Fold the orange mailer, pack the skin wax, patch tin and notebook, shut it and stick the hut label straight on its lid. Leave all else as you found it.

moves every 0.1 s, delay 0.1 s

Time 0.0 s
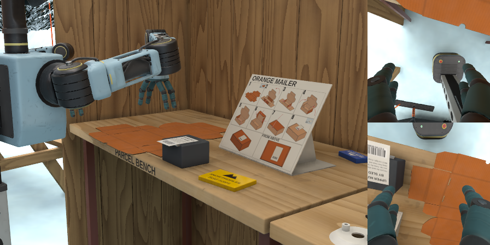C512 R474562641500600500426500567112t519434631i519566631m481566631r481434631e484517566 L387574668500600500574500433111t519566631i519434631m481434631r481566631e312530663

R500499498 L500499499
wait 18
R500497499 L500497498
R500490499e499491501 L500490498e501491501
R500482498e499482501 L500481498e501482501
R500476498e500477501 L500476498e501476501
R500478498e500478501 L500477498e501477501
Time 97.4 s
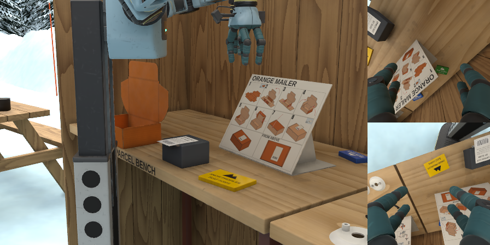C512 R538518549500600500471500596069t519457629i519543629m481543629r481457629e495469486 L547518669500600500528500596108t519562631i519438631m481438631r481562631e501471729

hold
hold
hold
L500500514498502496500
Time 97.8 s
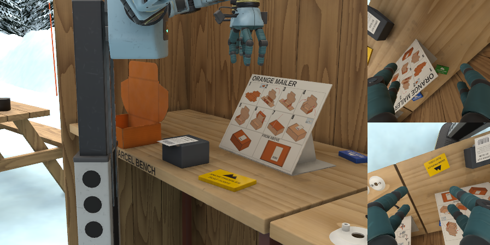C512 R539519549500600500471500596069t519457629i519543629m481543629r481457629e495469486 L549519669500600500528500596108t519562631i519438631m481438631r481562631e501471729

L505502530496505491500
L510506551493508485500
L512511564492511480500
L515526566491511479500
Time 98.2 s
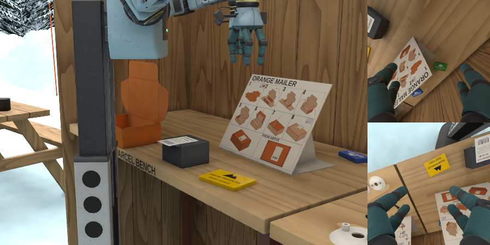C512 R539519549500600500471500596069t519457629i519543629m481543629r481457629e495469486 L550519676507600496533502595108t519562631i519438631m481438631r481562631e493474733

L519542558492511479500
L521560537494509483500
L523570518497506487500
L522575503498504491500
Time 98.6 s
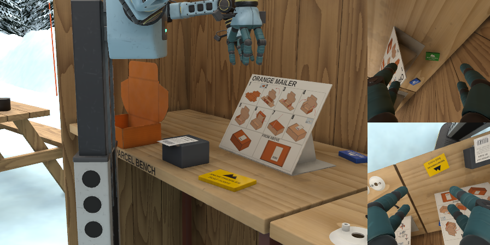C512 R539518549500600500471500596069t519457629i519543629m481543629r481457629e495469487 L556531695528595483545503590108t519562631i519438631m481438631r481562631e472482737

L521576496498503493500
L519575493498503494500
L517573493498503494500
L514564493498502495500e537507494
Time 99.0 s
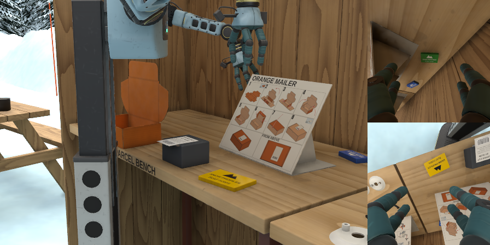C512 R539519549500600500471500596069t519457629i519543629m481543629r481457629e495469487 L565555695535591479549501587108t519562631i519438631m481438631r481562631e478483736

L511553494499502496500
L507533496
L503517498
L500505498500500499500
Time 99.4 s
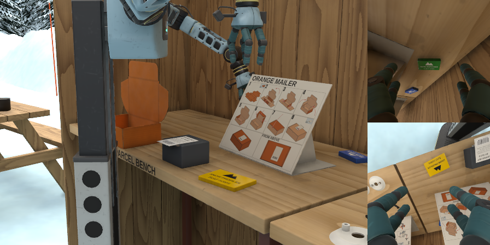C512 R539519549500600500471500596069t519457629i519543629m481543629r481457629e495469487 L569574694539589477551500586108t519562631i519438631m481438631r481562631e488486734

hold
hold
hold
L510508494
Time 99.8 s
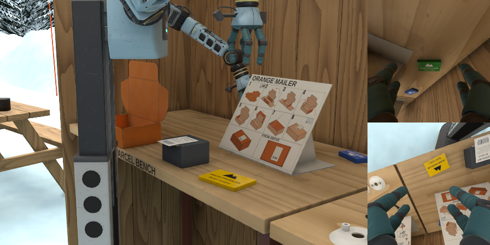C512 R539519549500600500471500596069t519457629i519543629m481543629r481457629e495469486 L569575694539589477551500586108t519562631i519438631m481438631r481562631e489486734

L520517488500499500500
L531526481
L537530477
L539532476
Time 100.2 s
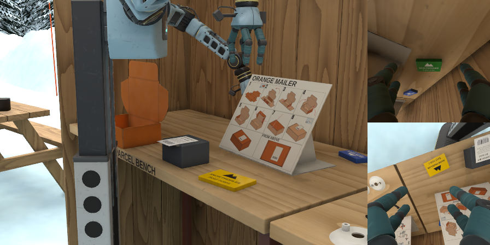C512 R539519549500600500471500596069t519457629i519543629m481543629r481457629e495469487 L575580691539589477551500586108t519562631i519438631m481438631r481562631e496488731

L538532476
L534532478
L530531481
L524529485
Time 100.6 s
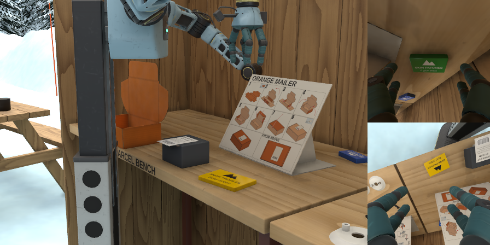C512 R539519549500600500471500596069t519457629i519543629m481543629r481457629e495469486 L588591683539589477550500586108t519562631i519438631m481438631r481562631e512494722

L519525488
L511517492
L505509496
hold
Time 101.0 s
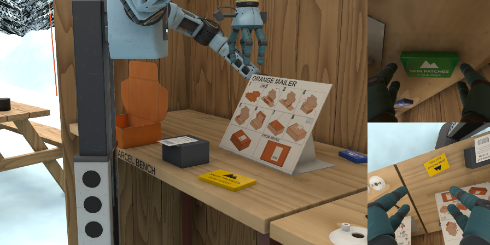C512 R539519549500600500471500596069t519457629i519543629m481543629r481457629e495469486 L595600679539589477550500586108t519562631i519438631m481438631r481562631e518501713

hold
hold
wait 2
Lt500495500i500506500m500506500r500494500
Lt500489500i500512500m500512500r500488500
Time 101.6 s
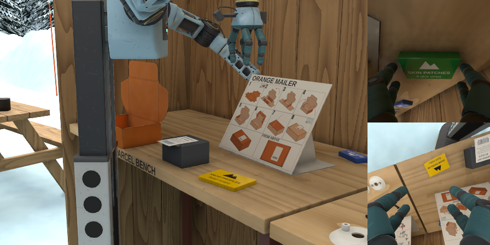C512 R539519549500600500471500596069t519457629i519543629m481543629r481457629e495469486 L595601679539589477550500586108t519562631i519438631m481438631r481562631e519502712

Lt500489500i500512500m500512500r500488500
Lt500497500i500501500m500501500r500499500
Lt500495500i500509501m500509501r500491501
Lt500487501i500522501m500521501r500479501
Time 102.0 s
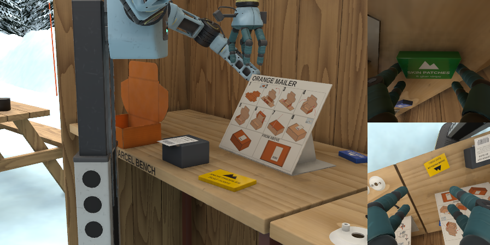C512 R539519549500600500471500596069t519457629i519543629m481543629r481457629e495469486 L595601679539589477550500586088t519552631i519448631m481448631r481552631e519502712

Lt500478500i500535498m500534498r500466498
Lt500478500m500528497r500472497
Lt500476498i500535495m500520495r500480495
Lt500478499i500533497m500507498r500494498
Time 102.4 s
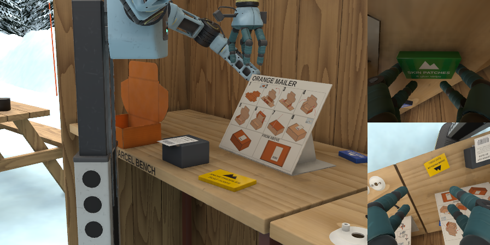C512 R539519549500600500471500596069t519457629i519543629m481543629r481457629e495469486 L595601679539589477550500586083t519550631i519450632m481475631r481525631e519502712

Lt500481499i500530497m500498500r500502500
Lt500486500i500524499m500489502r500511502
Lt500489501i500518500m500484503r500515503
Lt500492501i500514500m500484502r500516502
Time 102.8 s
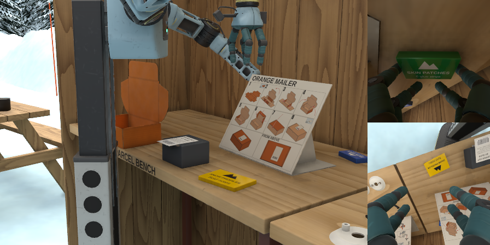C512 R539519549500600500471500596069t519457629i519543629m481543629r481457629e495469486 L595601679539589477550500586083t519549631i519449631m481479630r481521630e519502712

Lt500494501i500511501m500486501r500514501
Lt500494500i500510500m500490500r500511500
Lr500506500
L499498500t500492501i500513501m500499500r500501500
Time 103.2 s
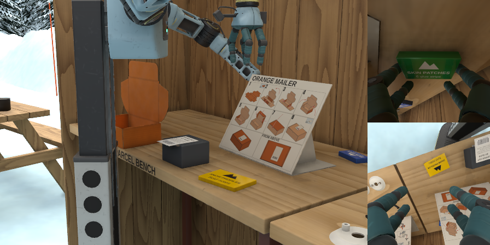C512 R539519549500600500471500596069t519457629i519543629m481543629r481457629e495469486 L595601679539589477550500586085t519551631i519449631m481462632r481538632e519502712

Lt500493501i500512501r500501500
Lt500494501i500509501m500498500r500502500
Lt500495501i500508501m500497500r500503500
Li500509501r500502500
Lt500493501i500511501m500501500r500499500
Lt500491500i500515501m500505500r500495500
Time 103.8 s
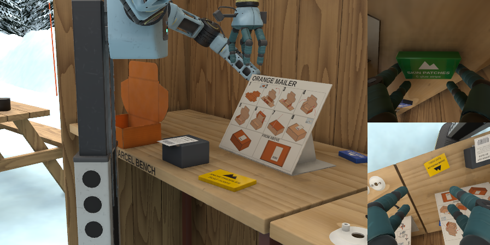C512 R539519549500600500471500596069t519457629i519543629m481543629r481457629e495469486 L596600679539589477550500586085t519551631i519449631m481458632r481542632e519502712

Rt500501498i500499499m500499498r500501498 L497494501t500488501i500518501m500508500r500491500
L494486503m500507500
L487477507t500491501i500516501m500503500r500497500e490480517
L478471513t500492500i500514501m500499500r500502500e482475525
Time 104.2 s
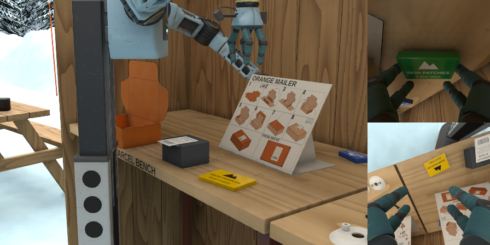C512 R539519549500600500471500596067t519458628i519542628m481542628r481458628e495469486 L595598679539589477550500586084t519550631i519449631m481465632r481535632e518501713

R499500493500499500500 L468466519m500497500e472474532
R499501481500498500500 L459464524m500498500e462473536
R500502467500496500500 L453462527t500492501m500498500r500502500e452475537
R500503456500495500500 L450460528t500494501i500511501m500496500r500504500e443479535
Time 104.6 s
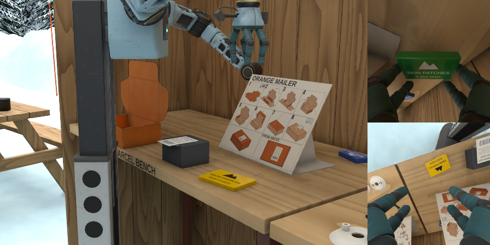C512 R540519546500600500469500595067t519458627i519542628m481542627r481458627e493470486 L585587686540589478550499587085t519550631i519449631m481463632r481537632e510492723

R500504450500494500500 L451455526t500495501i500509501m500494500r500506500
R500504448499494500500 L455449523
R501504447499494500500 L462441519t500493501i500512501m500499500r500500499
R501504448499494500500 L468434515t500491501i500515501m500505500r500495500
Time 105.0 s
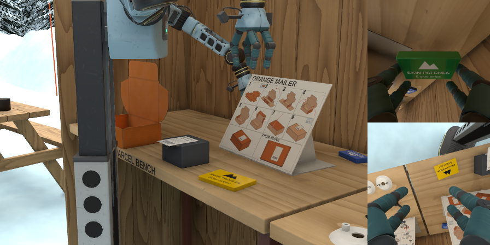C512 R540520530500600501463499593067t519458627i519542628m481542627r481458627e483477482 L569572694540589478550499587085t519551631i519449631m481458632r481542632e490486734

R502504448499494500500 L472429512t500489501i500517501m500507500r500493500
R501504447499494500500 L474426510500499501500t500489500i500518500r500494500
R501504447499494500500 L476425506500497501500m500504500
R501504447499494499500 L478425501500495501500
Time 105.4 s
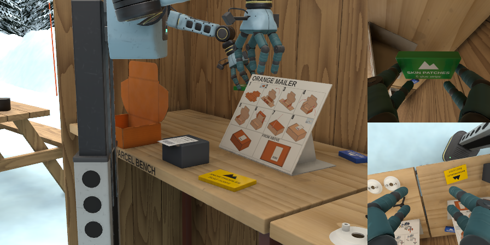C512 R541521513500600501457499590067t519458627i519542628m481542627r481458627e474483481 L560549698540589478549499587084t519550631i519449631m481464632r481536632e470484737

R501504448499494499500 L480425494500492500500t500491501i500515501m500499500r500501500e478503498
R502504448499494499500 L483427488499489500500t500493501i500512501m500496500r500504500e490502499
R502504448499494500500 L486433486499487500500t500494501i500510501m500493500r500507500e500502500
R502504448499494500500 L489444487500488501500t500495501i500509501r500507500
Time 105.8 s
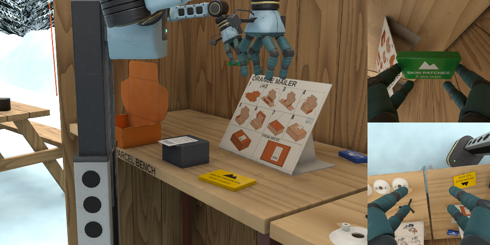C512 R542523496500600501451499587067t519458627i519542628m481542627r481458627e469485481 L554525696542589482540499591085t519550631i519449631m481463632r481537632e461484736

R501503449499494500500e499505501 L492459490500491501500t500493500i500511501m500497500r500503500
R501503453499494500500 L495477494t500491500i500514501m500502500r500498500
R500502464 Lt500489501i500516501m500506500r500494500
R499501479 L498497500t500491501i500515501m500504500r500496500
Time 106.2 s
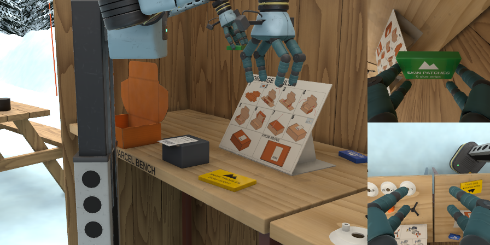C512 R543524479500600501445499583067t519458627i519542628m481542627r481458627e468486481 L552512693543589486531500595085t519550631i519449631m481460632r481540632e464484736

Lt500493501i500512501m500499500r500501500
R499499498499499499500 Lt500495501i500510501m500495500r500505500
hold
Lt500493500i500511501m500498500r500502500
